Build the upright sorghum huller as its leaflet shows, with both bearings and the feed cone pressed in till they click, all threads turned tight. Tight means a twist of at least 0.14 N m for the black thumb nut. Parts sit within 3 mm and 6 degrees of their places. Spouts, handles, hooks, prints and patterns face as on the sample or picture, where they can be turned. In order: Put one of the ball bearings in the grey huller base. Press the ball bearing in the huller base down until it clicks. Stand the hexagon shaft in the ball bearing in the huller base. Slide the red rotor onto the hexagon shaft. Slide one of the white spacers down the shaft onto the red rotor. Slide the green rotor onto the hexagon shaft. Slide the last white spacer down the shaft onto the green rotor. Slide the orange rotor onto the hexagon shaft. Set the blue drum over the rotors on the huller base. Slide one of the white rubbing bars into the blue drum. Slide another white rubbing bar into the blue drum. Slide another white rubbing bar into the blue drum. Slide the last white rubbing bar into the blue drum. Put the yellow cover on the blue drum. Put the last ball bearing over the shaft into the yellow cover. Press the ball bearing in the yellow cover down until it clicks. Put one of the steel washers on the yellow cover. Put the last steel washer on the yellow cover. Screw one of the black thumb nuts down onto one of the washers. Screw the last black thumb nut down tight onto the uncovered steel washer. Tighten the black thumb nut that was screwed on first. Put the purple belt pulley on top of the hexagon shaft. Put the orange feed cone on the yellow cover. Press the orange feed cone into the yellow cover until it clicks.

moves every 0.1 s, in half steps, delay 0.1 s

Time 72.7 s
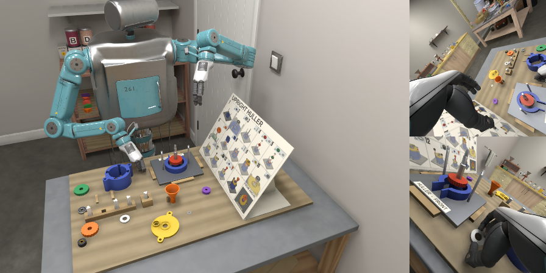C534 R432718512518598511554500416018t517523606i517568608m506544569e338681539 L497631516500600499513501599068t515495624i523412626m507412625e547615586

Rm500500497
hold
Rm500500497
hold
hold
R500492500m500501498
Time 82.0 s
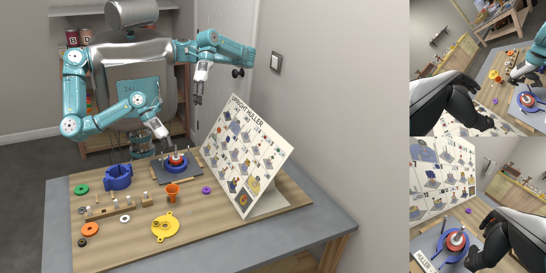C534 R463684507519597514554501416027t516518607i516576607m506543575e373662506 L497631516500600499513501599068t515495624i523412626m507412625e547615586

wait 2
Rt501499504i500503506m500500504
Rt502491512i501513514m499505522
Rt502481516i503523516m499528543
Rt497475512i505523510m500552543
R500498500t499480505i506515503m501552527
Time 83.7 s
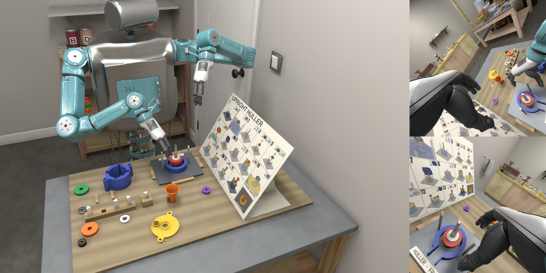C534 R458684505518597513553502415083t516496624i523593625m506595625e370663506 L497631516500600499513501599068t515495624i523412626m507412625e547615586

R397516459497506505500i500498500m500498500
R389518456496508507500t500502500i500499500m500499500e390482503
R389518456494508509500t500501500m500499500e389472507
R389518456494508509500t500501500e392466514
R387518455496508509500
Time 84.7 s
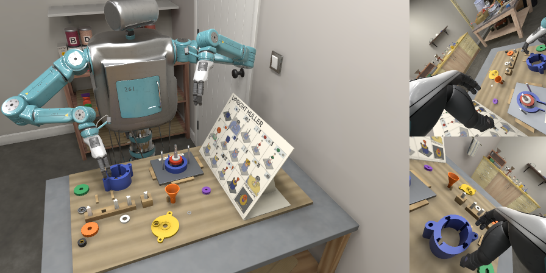C534 R400694482505600503541501409076t515501624i523592625m506592625e317648515 L497631516500600499513501599068t515495624i523412626m507412625e547615586

R402540461496506507500
R417546466497506505500
R446546477497504505500
R472538489
R490524498
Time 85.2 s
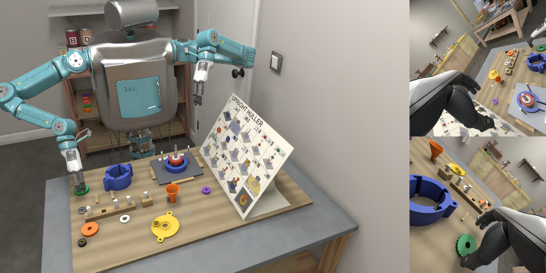C534 R380705474500600500537500407076t515501624i523592625m506592625e305637523 L497631516500600499513501599068t515495624i523412626m507412625e547615586

R498512500
hold
R500502500
hold
hold
hold
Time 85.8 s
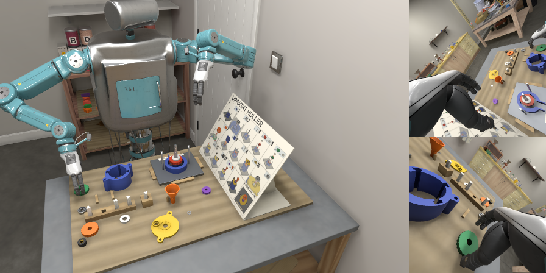C534 R379707474499600500537500407076t515501624i523592625m506592625e305638523 L497631516500600499513501599068t515495624i523412626m507412625e547615586

R500508500t500505500i500494500m500496500
R500518500t500506500m500495500
R500524500t500502500i500498500m500499500
R498524500t500506500i500497500m500497500e505504497
R500518500t500501500i500499500m500498500
R500510500
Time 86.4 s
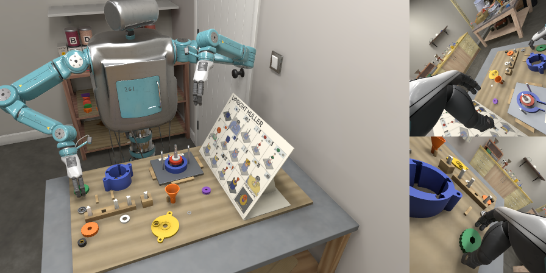C534 R379711474499600500537500407067t515506624i523587625m506589625e305640523 L497631516500600499513501599068t515495624i523412626m507412625e547615586

R500506500
hold
hold
hold
Rt500505500i500494500m500495500
hold
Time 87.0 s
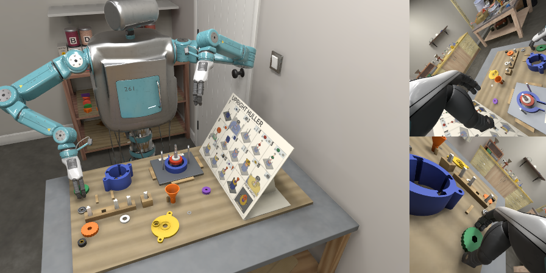C534 R379713474499600500537500407064t515507624i523586625m506587625e306640523 L497631516500600500513500599068t515495624i523412626m507412625e547615586

Rt500505500i500494500m500495500
Rt500505500i500495500m500495500
Rt500499500i500500501m500495500
Rt500499500i500501500m500499500
Rt500506500i500498500m500499500
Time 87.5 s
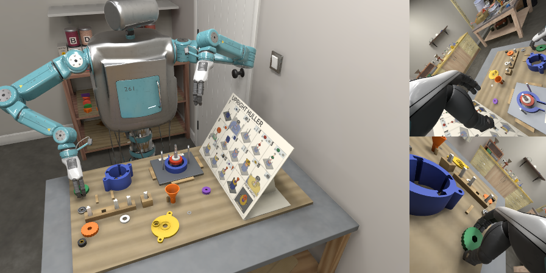C534 R379713474499600500537500407055t515510624i524580626m506580625e306640523 L497631516500600499513501599068t515495624i523412626m507412625e547615586

Rt501514499i500494499m500497499
Rt501518498i500492499m500493498
hold
Rt501517498i499491499m500491498
hold
Rm500492499
hold
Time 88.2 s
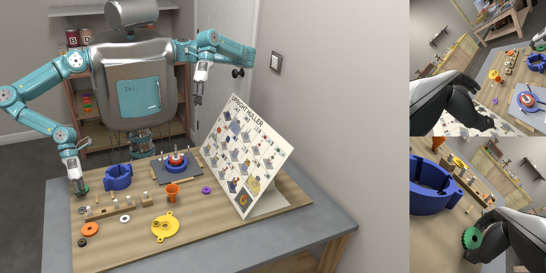C534 R379713474499600500537500407051t515513624i524579625m506580625e306640523 L497631516500600499513500599068t515495624i523412626m507412625e547615586

hold
R500486500 L509492496
R504472501 L520482492
R521450507500498500500 L541466485
R543436518500494500500 L557452476
R567432528500488500500 L570440471
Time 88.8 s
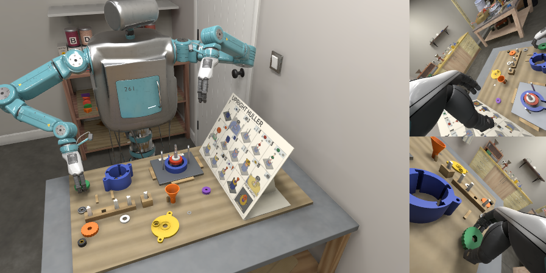C534 R381705475500600500538500407051t515513624i524579625m506580625e305639523 L503626514500600500513500599068t515495624i523412626m507412625e547613586

R584436534500482500500 L577434469
R594444536500478500500 L575436468500500498500
R598452539500478500500 L566444472
R602456540502480500500 L546460480
R603458541502480500500e590534449 L529476488500500500500
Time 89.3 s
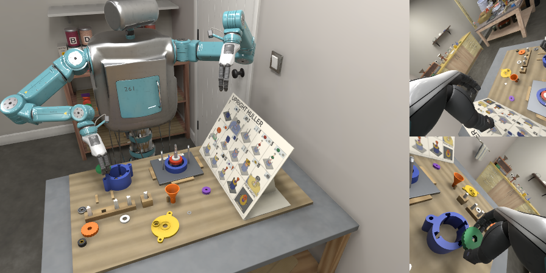C534 R404690484500600500553500415051t515513624i524579625m506580625e316646514 L521610506500600500514500599068t515495624i523412626m507412625e546607582

R603458541500478500500e596524450 L514490495
R602458540500478500500e601520456 L504496499
R601458542500478498500e608514461
R601458542500480498500
R602458540500480500500
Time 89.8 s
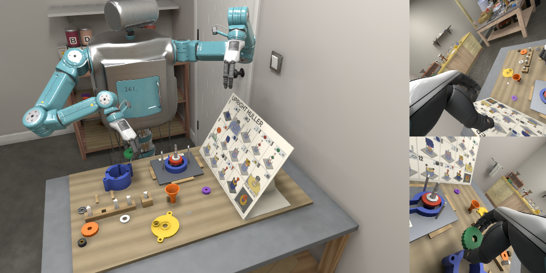C534 R431679494500600500568500427051t515513624i524579625m506580625e342653502 L524608505500600500514500599068t515495624i523412626m507412625e545605581

R602458540500478500500
R602458540500478498500
R600460540500480498500
R596462539500482500500
R590464535500486500500
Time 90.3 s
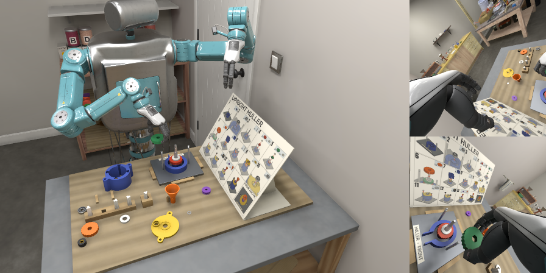C534 R458669505500600500581500441051t515513624i524579625m506580625e372650497 L524608505500600500514500599068t515495624i523412626m507412625e545606581

R569476529500492498500
R547492519e543484508
R524502510
R509504504 L500500500
R502504500
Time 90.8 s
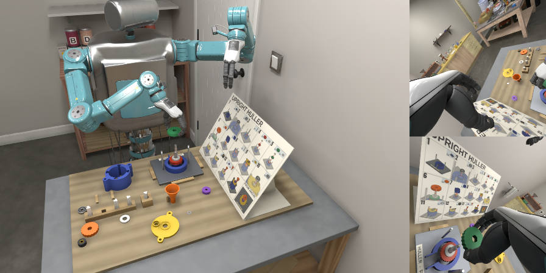C534 R472665510500600500583500445051t515513624i524579625m506580625e388645499 L524608505500600500514500599068t515495624i523412626m507412625e545605581

hold
hold
hold
hold
R500514500500498502500
R500526500
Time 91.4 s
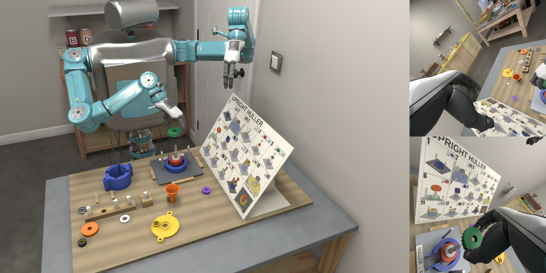C534 R472666510500600500583500445051t515513624i524579625m506580625e388646499 L524608505500600500514500599068t515495624i523412626m507412625e545605581

R500538500498498500500
R500544502498496500500
R498548501
R498544500500498502500
R500536500500498500500
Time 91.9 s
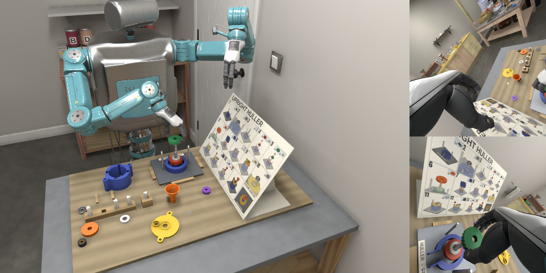C534 R471676510499600499585500447051t515513624i524579625m506580625e385650501 L524608505500600500514500599068t515495624i523412626m507412625e545605581

R500528500
R500528500
R500530500
R500532500
R498530500
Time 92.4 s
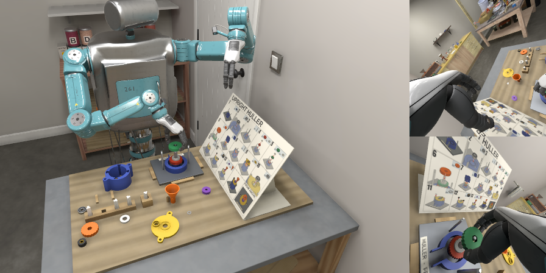C534 R472684510499600499585500448051t515513624i524579625m506580625e383655502 L524608505500600500514500599068t515495624i523412626m507412625e545605581

R500518500
R500506500
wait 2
R500502500
R500504500
R500508500
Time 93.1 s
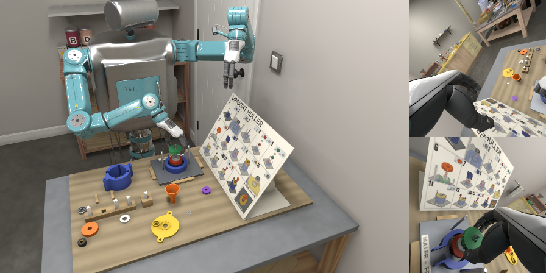C534 R471688510499600499585500448051t515513624i524579625m506580625e382656503 L524608505500600500514500599068t515495624i523412626m507412625e545605581

R500508500
R498510500
R498510500
R500510500
R500508500
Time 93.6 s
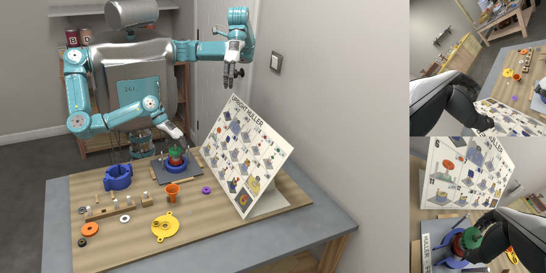C534 R471690510499600499585500448051t515513624i524579625m506580625e381658504 L524608505500600500514500599068t515495624i523412626m507412625e545605581

R500510500
R500512500
R500512500
R498510500
R498510500
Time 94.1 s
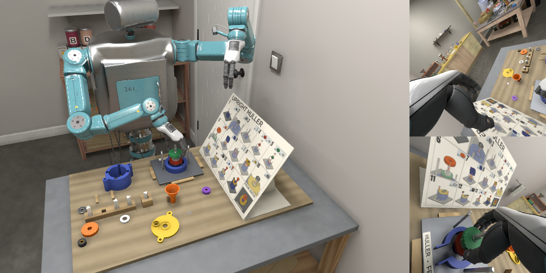C534 R471693510499600499585500448051t515513624i524579625m506580625e381659505 L524608505500600500514500599068t515495624i523412626m507412625e545605581

R500512500
R500512500
R500512500
R500510500
R500508500
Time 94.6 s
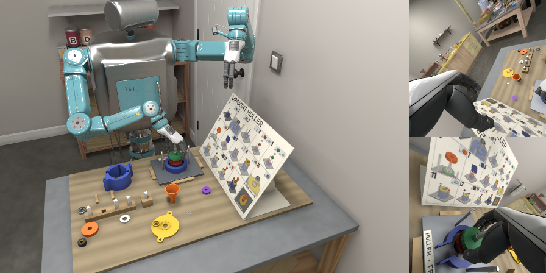C534 R471696510499600499585500448051t515513624i524579625m506580625e380660505 L524608505500600500514500599068t515495624i523412626m507412625e545605581

hold
R498502500
hold
hold
Rt500508499i499496500m500496499
Rt499500500i500500501m500499500
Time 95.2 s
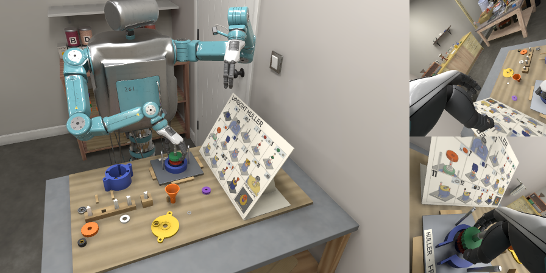C534 R471697510499600499585500448051t515513624i524579625m506580625e380660506 L524608505500600500514500599068t515495624i523412626m507412625e545605581

Rt500499500i500501500m500501500
Rt500498500i500501500m500502500
Rt500498500i500502499m500502500
Rt500497500i500503500m500503500
Rt500494500i500507500m500506500
Rt500495500
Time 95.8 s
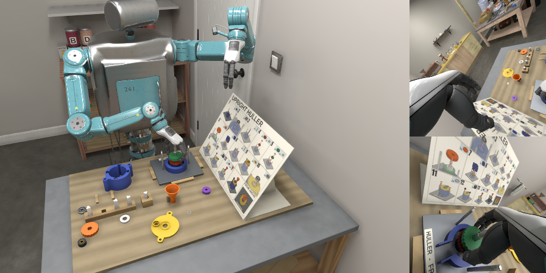C534 R471697510499600499585500448059t515509624i524583625m506583625e380660506 L524608505500600500514500599068t515495624i523412626m507412625e545606581

Rt500497500
Ri500501500
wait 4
R500494500
R500482500e504488491
R499464496500496500500e504476484
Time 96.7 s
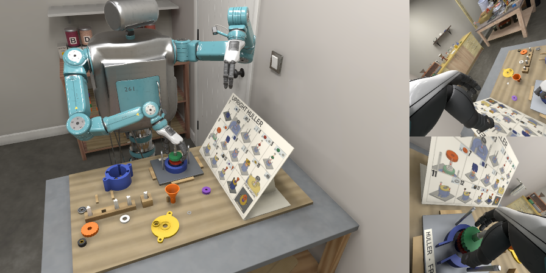C534 R471696510499600499585500448068t515505624i524588625m506588625e380660506 L524608505500600500514500599068t515495624i523412626m507412625e545605581

R496442489500490500500
R492432471500480500500
R484438445500472500500
R477456421502468500500
R473478405502466500500
